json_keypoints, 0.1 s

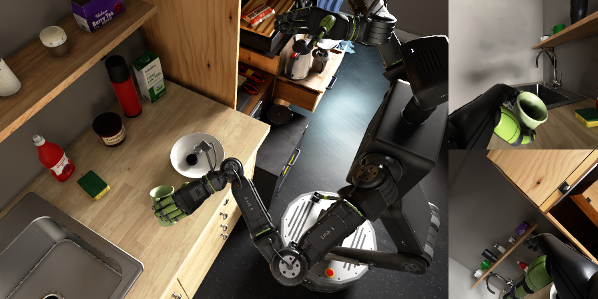R 383 100 510, 41 91 -4, 91 -41 5, 96, tips 15 -12 123, 21 106 124, 4 106 125, -13 107 122, -28 104 102. L 543 520 133, 66 36 -66, 1 -88 -47, 59, tips 15 -10 124, 20 -84 125, 4 -84 125, -12 -82 121, -28 -81 109. Camera 194 767 990, 28 -48 -83, -86 -50 0
{"right": {"points": [333.0, -9.1, 514.5, 329.9, 123.9, 506.9, 435.4, 76.1, 512.4], "thumb": [14.9, -12.0, 123.1], "index": [21.1, 105.6, 124.2], "middle": [3.9, 106.3, 125.3], "ring": [-12.6, 106.7, 121.6], "little": [-28.1, 104.3, 102.2]}, "left": {"points": [463.3, 477.5, 212.2, 543.0, 485.7, 114.6, 542.2, 555.2, 151.5], "thumb": [14.7, -10.0, 124.4], "index": [20.2, -83.8, 125.4], "middle": [3.6, -83.6, 125.2], "ring": [-12.0, -82.0, 121.1], "little": [-27.7, -81.0, 109.3]}}

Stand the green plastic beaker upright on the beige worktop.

{"right": {"points": [333.2, -9.2, 514.3, 330.1, 123.9, 506.8, 435.6, 76.1, 512.4]}, "left": {"points": [452.4, 491.9, 201.6, 542.0, 502.6, 116.3, 534.7, 561.3, 139.8], "thumb": [14.1, -25.2, 123.3], "index": [20.7, -76.7, 124.6], "middle": [3.9, -78.2, 124.5], "ring": [-11.9, -79.9, 121.2], "little": [-27.7, -80.8, 109.3]}}
